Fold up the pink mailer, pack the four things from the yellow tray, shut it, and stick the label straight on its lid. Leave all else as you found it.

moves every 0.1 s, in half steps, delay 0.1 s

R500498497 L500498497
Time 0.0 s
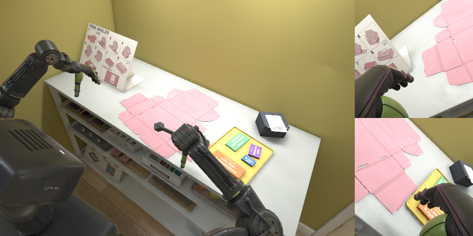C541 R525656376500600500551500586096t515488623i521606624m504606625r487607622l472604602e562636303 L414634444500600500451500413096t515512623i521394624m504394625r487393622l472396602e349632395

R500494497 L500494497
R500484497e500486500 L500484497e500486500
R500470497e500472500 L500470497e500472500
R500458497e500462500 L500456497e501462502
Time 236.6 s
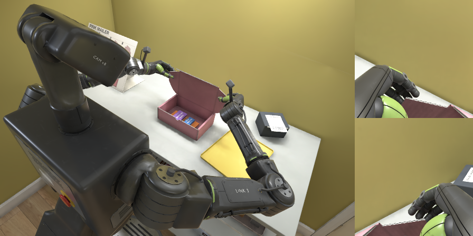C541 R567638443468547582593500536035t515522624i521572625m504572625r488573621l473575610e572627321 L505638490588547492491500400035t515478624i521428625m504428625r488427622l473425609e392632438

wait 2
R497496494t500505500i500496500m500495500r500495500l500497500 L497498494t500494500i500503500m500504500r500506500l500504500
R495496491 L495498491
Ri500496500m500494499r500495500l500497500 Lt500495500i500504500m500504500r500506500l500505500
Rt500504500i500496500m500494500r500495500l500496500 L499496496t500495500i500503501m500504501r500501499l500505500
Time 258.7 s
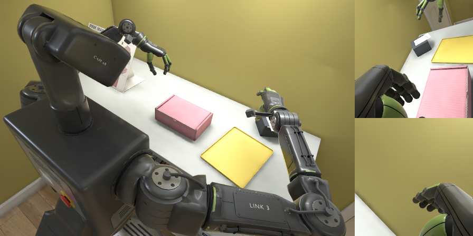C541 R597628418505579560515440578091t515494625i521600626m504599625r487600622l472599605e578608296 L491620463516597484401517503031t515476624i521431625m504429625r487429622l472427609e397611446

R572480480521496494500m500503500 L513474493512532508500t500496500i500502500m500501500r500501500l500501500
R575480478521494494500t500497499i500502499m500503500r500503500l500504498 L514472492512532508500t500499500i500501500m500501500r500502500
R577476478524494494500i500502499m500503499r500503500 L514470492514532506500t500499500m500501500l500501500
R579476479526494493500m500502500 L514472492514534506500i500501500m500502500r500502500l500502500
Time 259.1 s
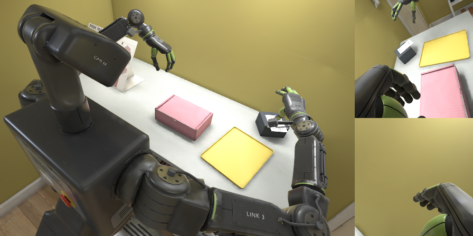C541 R613623414506568573510427568096t515491624i521602625m504603625r488603622l473601604e577618296 L494614462508599491405510528028t515475625i521432625m504430625r488431622l472428609e407605448

R579474479526494493500t501497499i500503499m500503500r500503500l499503498 L513472491514534509500t500499500i500501500
R576476479523494492500 L513472491514534509500
R552482485517496495500 L509478492508524506500
R519490494
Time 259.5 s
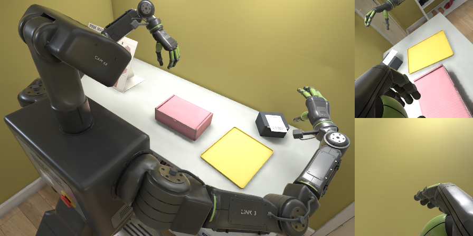C541 R630618410504554584504416554096t515488623i521605624m504606625r488607622l472602604e574626307 L497609461500600499414501551027t515474625i521433625m504432625r488432622l472430609e419599448

L496496498500502500500
hold
hold
R499498499
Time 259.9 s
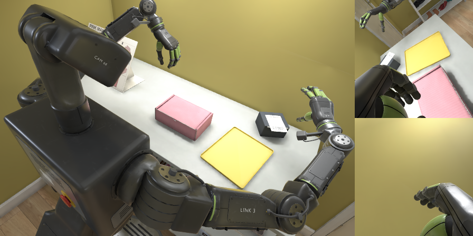C541 R631618410504553585503415553096t515488623i521605624m504606625r488607622l472602604e574626310 L497608461500600500415500553027t515474625i521433625m504432625r488432622l472430609e421597448

L499500501
L496500501
L496500501
hold
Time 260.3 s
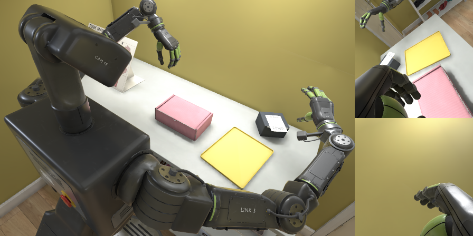C541 R632618410505553585503415553096t515488623i521605624m504606625r488607622l472602604e574626310 L497608461500600500415500553027t515474625i521433625m504432625r488432622l472430609e421597448

hold
hold
hold
hold
hold
L496498498
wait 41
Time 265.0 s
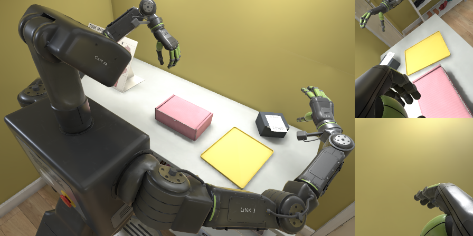C541 R631618410505553585503415553096t515488623i521605624m504606625r488607622l472604603e574626310 L497609461500600500415500553027t515474625i521433625m504432625r488432622l472430609e421597448

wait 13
R497498500 L497500500
R497506500e501504501 L497508500e500506500
R496518498e501516501 L496520498e500520500
R496534498e500532503 L496534498e500534500
R497544500e498542507 L499544499e500542500
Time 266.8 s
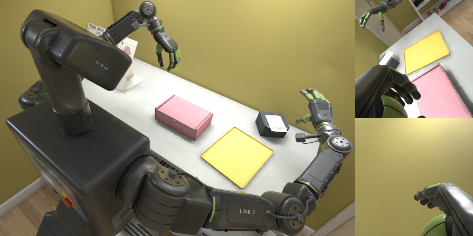C541 R632621410505553585503415553096t515488623i521606624m504606625r488607622l472604603e574627309 L497612461500600500415500553027t515474625i521433625m504432625r488432622l472430609e421599448

R497552500e498548507 L499552499e500550500
R497544500e500544506 L497546500e503548500
R496538498e500542503 L497540500e503544500
R496534498e500540503 L496536498e503540500
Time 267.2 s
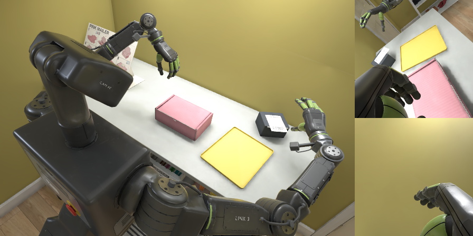C541 R631632410504553585503415553096t515488623i521606624m504606625r488607622l472604603e574637310 L497623461500600500415500553027t515474625i521433625m504432625r488432622l472430609e420609448

R496536498e500540506 L497538497e503540500
R497534500e500536506 L497536500e503538500
R497534500e501536504 L497534500e503536500
R499534499e501538504 L497534500e503538500
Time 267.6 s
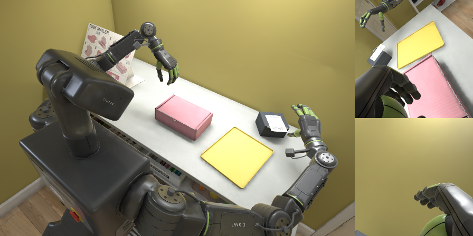C541 R631640410505553585503415553096t515488623i521606624m504606625r488607622l472604603e574645310 L497631461500600500415500553027t515474625i521433625m504432625r488432622l472430609e420618448

R499538499e500542503 L499540499e503542500
R497540500e500542503 L499542499e503544500
R497540500e500542503 L497540500e503544500
R497530500e501538501 L497532500e504538499
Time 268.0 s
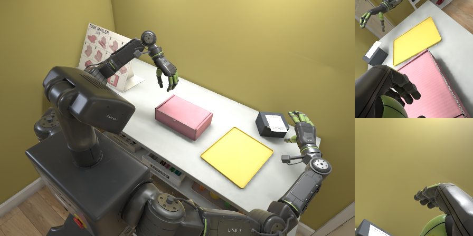C541 R631649410505553585503415553096t515488623i521606624m504606625r488607622l472604603e574654310 L497640461500600500415500553027t515474625i521433625m504432625r488432622l472430609e421626448

R496518498e501528501 L496518498e504526499
L496506498
hold
R497498500
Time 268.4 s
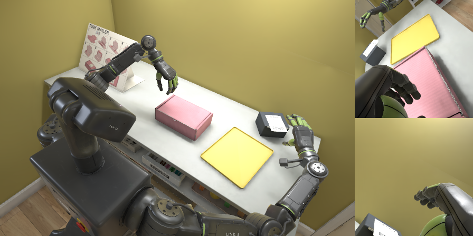C541 R631653410505553585503415553096t515488623i521606624m504606625r488607622l472604603e574660310 L497643461500600500415500553027t515474625i521433625m504432625r488432622l472430609e421632448

hold
hold
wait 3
Ri501500500m501500500r500488501l500497501
Ri502500500m502500500r500459494l502475506
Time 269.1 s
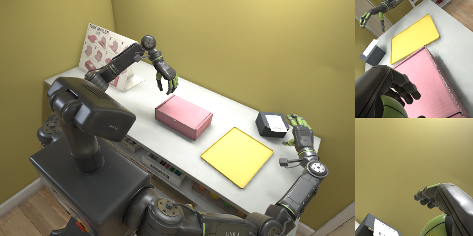C541 R631653410505553585503415553096t515488623i521606624m504606625r488607622l472604603e574660310 L497644461500600500415500553027t515474625i521433625m504432625r488432622l472430609e421632448

Rm502500500r502439467l506445493
Rm502500500r503451450l507442465
Rr502478458l504467454
Rr501496480l501493469
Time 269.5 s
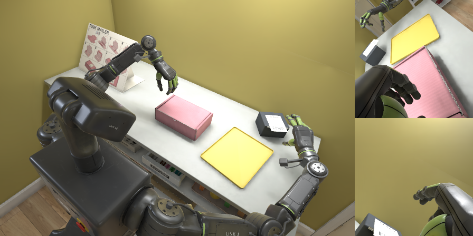C541 R631653410505553585503415553096t515488623i523605624m506606625r489543590l478546594e574660310 L497644461500600500415500553027t515474625i521433625m504432625r488432622l472430609e421632448

hold
Rr500500498l501499497
Rr500501496l500500496
Rl500501497
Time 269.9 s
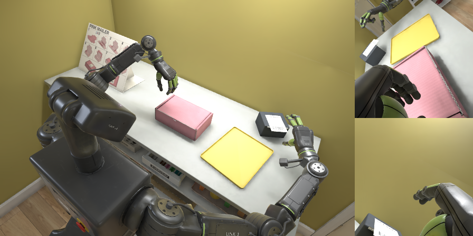C541 R631653410505553585503415553096t515488623i523605624m506606625r490539570l479539563e574660310 L497644461500600500415500553027t515474625i521433625m504432625r488432622l472430609e421632448

Rr500500498l500500499
Rr500500499l500500499
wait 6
R499502501t499505502i501496502m500495500
R500508503501500499500t499510502i501491502m500494500
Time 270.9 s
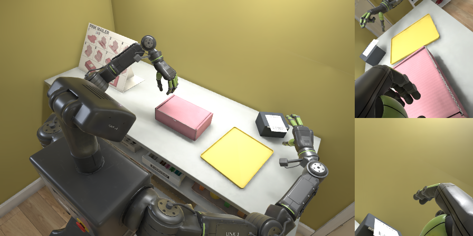C541 R631653410505553585503415553096t516488623i523605624m506606625r490540566l478539559e574660310 L497644461500600500415500553027t515474625i521433625m504432625r488432622l472430609e421632448

R500512503504498499500t500507502i500495501m499500500
R499512501t500509502i500496501m500500501r500500499l501500499
R497512503503500500500t500503500i500497500m500489500r500501500l501500500
R498512504503500500500t500507499i500490499m500489499r500500501
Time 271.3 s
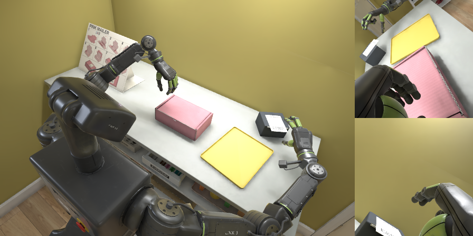C541 R632656410504551586502414551090t515497625i524599626m506603626r490540566l479539559e574661312 L497644461500600500415500553027t515474625i521433625m504432625r488432622l472430609e421632448

R500512506t500506499m500490499r500500501l500500501
R500510506501500499500t500508499i500491499m500488500
R497512506501500499500t500510499m500489500
R497512506t500511500i500489500m500491500
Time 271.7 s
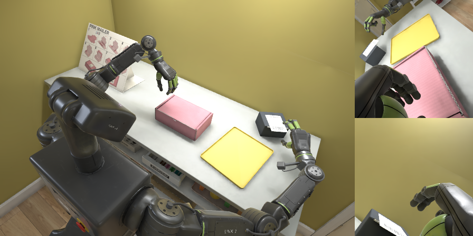C541 R632659412504550587502413550068t515506625i524588625m506588625r490540566l479539560e573663314 L497644461500600500415500553027t515474625i521433625m504432625r488432622l472430609e421632448

R497512508503500500500t500510500i500494500m500495500
R497512514t500503500i500495500m500495500
R498512524t500502500i500495500m500495500
R501508534t500503500m500495500
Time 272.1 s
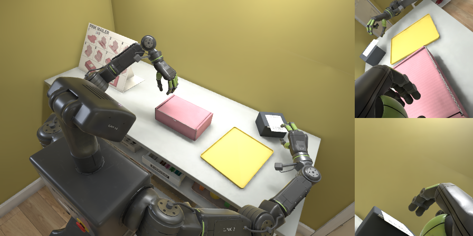C541 R632662414504549587502413549047t515517624i524579625m506578625r490540566l479539560e572664318 L497644461500600500415500553027t515474625i521433625m504432625r488432622l472430609e421632448

R500508541i500496500m500495500
R498506540t500504500i500496500
R498504524t500501500i500500501m501500500
R497498508t500505500i500498500m500498500r500500499l500500499
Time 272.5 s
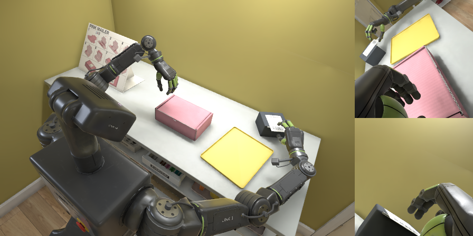C541 R633665422504548587502413548038t515520624i524573625m506572625r490540566l479539560e571659329 L497644461500600500415500553027t515474625i521433625m504432625r488432622l472430609e421632448

Rt500502500m500499500l501500500
Rt500505499i500496499m500497499l500500499
Rt500499500i500499500m500500501l500500501 L499498499
Rt500499500m500501500
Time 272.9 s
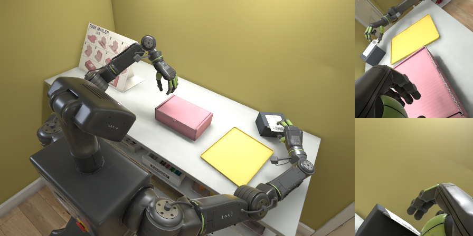C541 R633665423504549587502413548031t515524624i524570625m506570625r490540566l479539559e570658331 L497644461500600500415500553027t515474625i521433625m504432625r488432622l472430609e421632448

R494496500r500500501
R492496500
hold
hold
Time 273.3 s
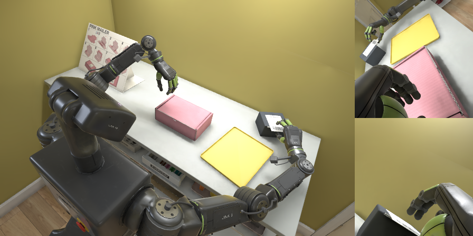C541 R632665423504549587502413549034t515523624i524571625m506571625r490540566l479539560e570658330 L497644461500600500415500553027t515474625i521433625m504432625r488432622l472430609e421632448

hold
R497496500t500504500i500495500m500496500
hold
Rt500504500i500495500m500496500
Rt500504500i500495500m500496500
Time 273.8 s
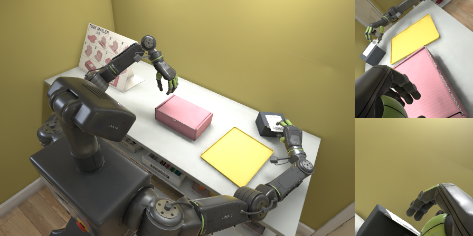C541 R632665424504549587502413548027t515526624i524567625m506568625r490540566l479539560e570658330 L497644461500600500415500553027t515474625i521433625m504432625r488432622l472430609e421632448

Ri500495500m500496500
Rt500503500i500495500m500496500
Rt500504500i500495500m500496500
Ri500495500m500496500
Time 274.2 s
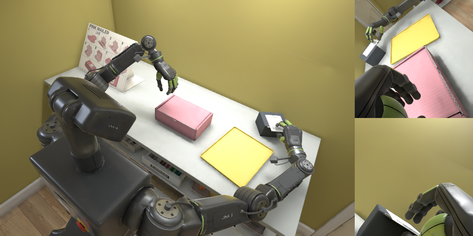C541 R632665424504549587502413548018t515529624i524561625m506564625r490540566l479539560e570658330 L497644461500600500415500553027t515474625i521433625m504432625r488432622l472430609e421632448

Rt500504500i500495500m500496500
Rt500504500i500495500m500496500
Rt500504500i500494500m500496500
Rt500504500m500496500
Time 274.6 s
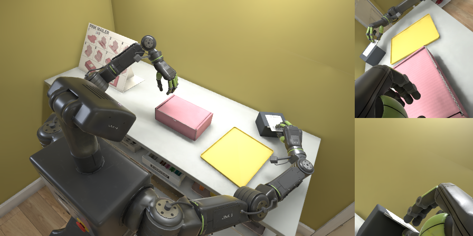C541 R632665423504549587502413549008t515534624i524555626m506558625r490540566l479539560e570658330 L497644461500600500415500553027t515474625i521433625m504432625r488432622l472430609e421632448

Rt500504500m500496500
Rt499499500m500495500
Rt500501500i499497499m499500500
Rt500507498i498494498m500499499r500500498l500500498
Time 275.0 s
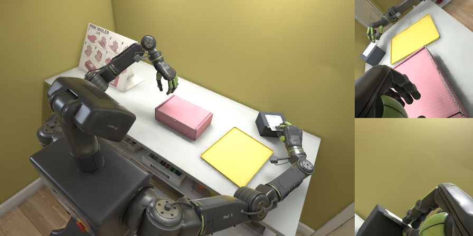C541 R632665423504548587502413548002t515537625i524552626m506553625r490540566l479539560e570658330 L497644461500600500415500553027t515474625i521433625m504432625r488432622l472430610e421632448

Rt501513495i498493497m500497497r500500497
Rt501515495i498491497m500495498r500500497l501500497
Rt501512496i498490496r500500497
Rm499496498r500500497l501501497
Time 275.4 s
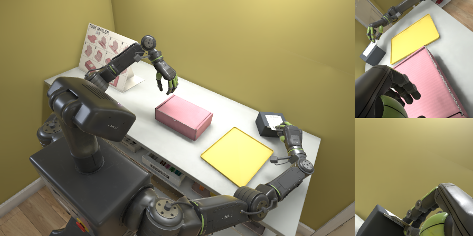C541 R632665423504548587502412548000t515540623i524552626m506552624r490540564l479539558e570658330 L497644461500600500415500553027t515474625i521433625m504432625r488432622l472430609e421632448

Rr500500497
Rm500497498r500500497l500500498
Rr500500497l500500498
R496494496
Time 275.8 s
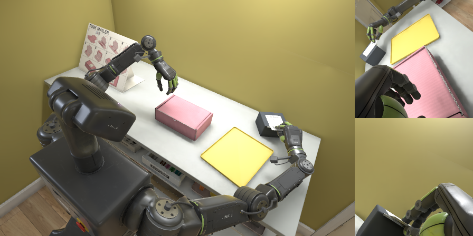C541 R632665423504548587502412548000t515539624i525551626m506551624r490540560l479540555e570658330 L497644461500600500415500553027t515474625i521433625m504432625r488432622l472430609e421632448

R495480488504500499500r500501498l500501498
R495462483509500498500
R497448476510500499500
R495438480508500500500r499501499l500501499
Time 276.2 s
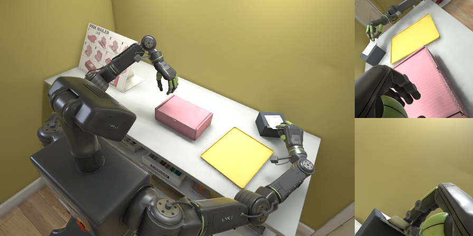C541 R632661422504546589502411546000t515540624i525549625m506552624r491541558l479541552e571660327 L497644461500600500415500553027t515474625i521433625m504432625r488432622l472430609e421632448

R493422487506500500500e514488479
R486418494504500499500t503512496m499495498r499501499l500501499e511486474
R459434503504506499500e507510455
R430460510504510499500
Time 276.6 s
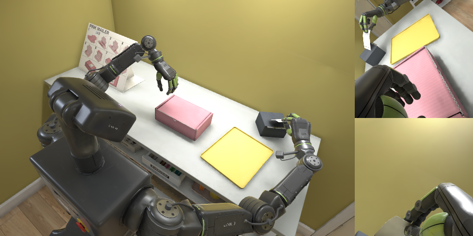C541 R631646419505542591502409542000t515540624i525549625m506552624r490542557l478542551e573659321 L497644461500600500415500553027t515474625i521433625m504432625r488432622l472430609e421632448

R406480516504512499500r500502499
R392490521504514499500
R384494525504516499500
R386490524504516499500
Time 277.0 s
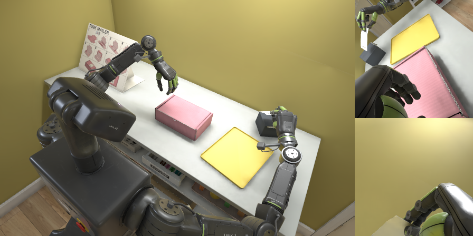C541 R614641423513540591505408539000t515540624i525549625m506552624r490543556l478542551e572666308 L497644461500600500415500553027t515474625i521433625m504432625r488432622l472430609e421632448

R387490522504514499500e522444471
R389492521504514499500e519448497
R390502522503516500500e511468520
R390502522504518499500
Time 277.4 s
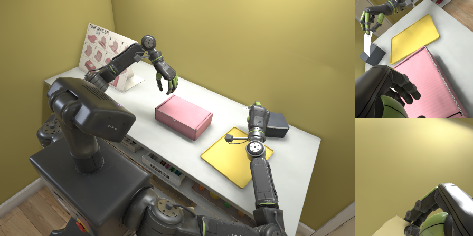C541 R590640428524537590508407536000t515540624i525549625m506552624r490543556l478542551e576657302 L497644461500600500415500553027t515474625i521433625m504432625r488432622l472430609e421632448

R390506522503516497500
R392506521501516499500
R392506521501516499500
R390506522503516497500
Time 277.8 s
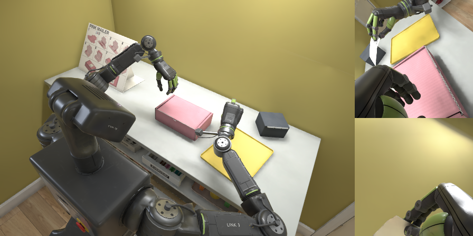C541 R567641433535534587512406532000t515540624i525549625m506552624r490543556l478542551e575658312 L497644461500600500415500553027t515474625i521433625m504432625r488432622l472430609e421632448

R390506522504516499500
R390506522504516499500
R392506521504516499500
R393508523504516499500
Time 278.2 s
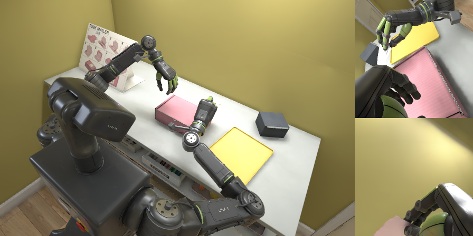C541 R544643438545532583514405528000t515540624i525549625m506552624r490543556l478542551e567665332 L497644461500600500415500553027t515474625i521433625m504432625r488432622l472430609e421632448

R393508523501516499500t504512495m500495497e418524597
R402506520501516499500e419516586
R506500497500500500500
hold
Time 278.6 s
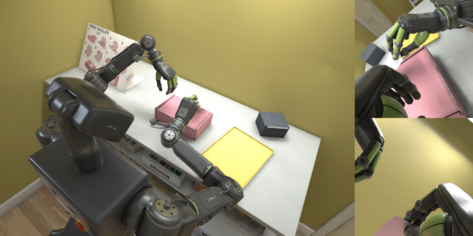C541 R531644441551530580515405526000t515540624i525549625m506552624r490543556l478542551e557670344 L497644461500600500415500553027t515474625i521433625m504432625r488432622l472430609e421632448

hold
hold
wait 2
R499500499
Re499496499 Le497496500
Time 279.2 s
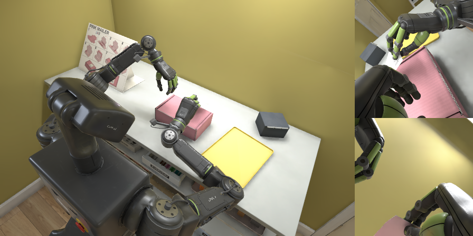C541 R531644441552530580515405525000t515540623i525549625m506552624r490543556l478542551e557670344 L497644461500600500415500553027t515474625i521433625m504432625r488432622l472430609e421632448

Re497490494 L500500497e496494501
R501498499e498486491 Le493492501
Re498484491 Le493488501
Re498482491 Le493486501
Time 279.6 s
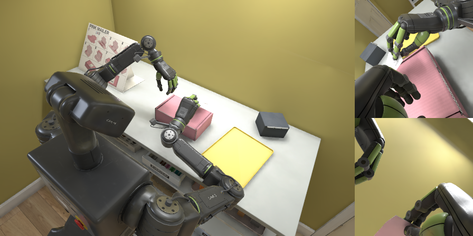C541 R530644441551530580515405526000t515540623i525549625m506552624r490543556l478542551e557668344 L497644461500600500415500553027t515474625i521433625m504432625r488432622l472430609e420631448

Re496478490 Le492484500
Re495476488 Le492482500
R500500497e493476490 Le492482500
Re493476490 Le493482498
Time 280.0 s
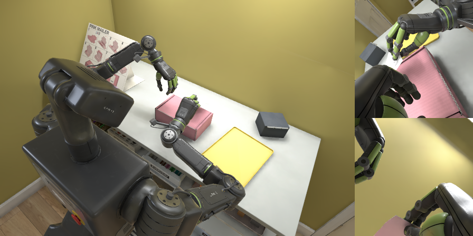C541 R531644441551530580515405526000t515540623i525549625m506552624r490543556l478542551e556664342 L497644461500600500415500553027t515474625i521433625m504432625r488432622l472430609e418627448

Re493474490 Le493480498
Rt505512496i496492497e493472493 Le493478498
R500498497e493474493 Le493480498
Re492476494 L500498497e494482497
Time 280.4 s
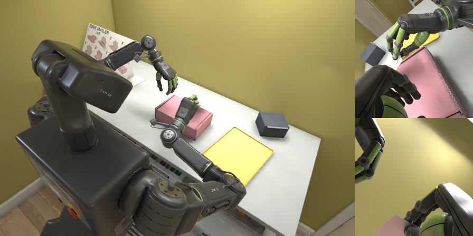C541 R531644441551530580515405526000t516539624i524549625m506552624r490543556l478542551e555658340 L497644461500600500415500553027t515474625i521433625m504432625r488432622l472430609e416623448

R500496497e493478495 Le496482498
Re494482497 Le497486497
Re494484497 Le499488499
R500496497 L500494497
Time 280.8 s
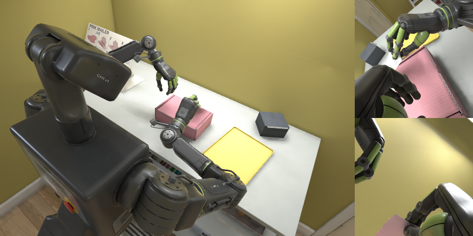C541 R531644441551530580515405526000t516539624i523549625m506552624r490543556l478542551e553654338 L497644461500600500415500553027t515474625i521433625m504432625r488432622l472430609e415620447

Re497492500 Le501494499
hold
hold
Rt504512496i499493497
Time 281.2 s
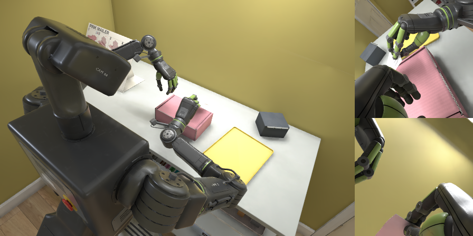C541 R531644441551530581515405526000t516539624i523549625m506552624r490543556l478542551e553652338 L497644461500600500415500553027t515474625i521433625m504432625r488432622l472430609e414618447

hold
hold
R466502504501506501500 L521504497
R436510510503512500500 L543512496
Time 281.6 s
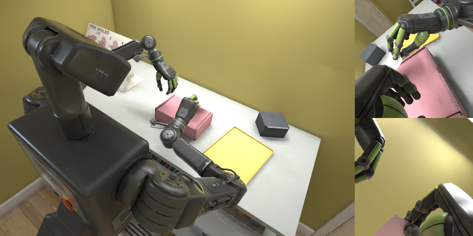C541 R530644441552530580515405526000t516539624i524549625m506552624r490543556l478542551e553652338 L497644461500600500415500553027t515474625i521433625m504432625r488432622l472430609e414618447

R442520508 L550514498
R470522500500504500500 L543512499
R489520494 L538510497
R496518490 L537508496
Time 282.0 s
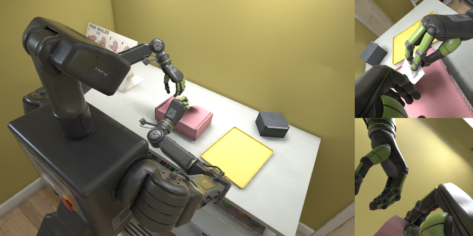C541 R520649443556530577517404524000t516539624i524549625m506552624r490543556l478542551e543657344 L507647462500600499415500553027t515474625i521433625m504432625r488432622l472430609e423619446

R496518490e499502499 L534508496501498499500
R495518491t502512496 L533508497
R493520490 L534510496
R492524488 L541514489
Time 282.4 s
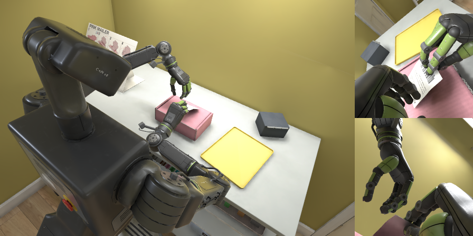C541 R519653441556529578517404524000t516539624i524549625m506552624r490543556l478542551e542658343 L515650461500600500415500553027t515474625i521433625m504432625r488432622l472430609e430619445

R495520488 L543518479
R495514488 L544520468
R495510491 L541520459
R497506494 L537520460
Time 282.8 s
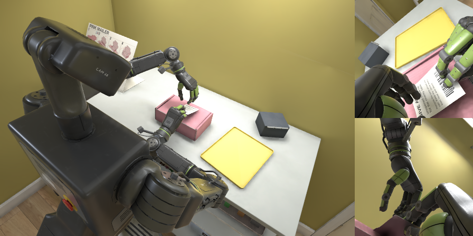C541 R518658439556530578517404524000t516539624i524549625m506552624r490543556l478542551e541660341 L524654457500600500415500553027t515474625i521433625m504432625r488432622l472430609e438620443

R499502496 L522512474
hold
R499498499
hold
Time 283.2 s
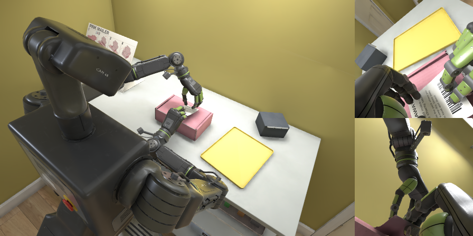C541 R518658439556530578517404524000t516539624i524549625m506552624r490543556l478542551e541661341 L528656453500600500415500553027t515474625i521433625m504432625r488432622l472430609e441622441

hold
hold
R502498496 L502496496
R503498497
R503498497
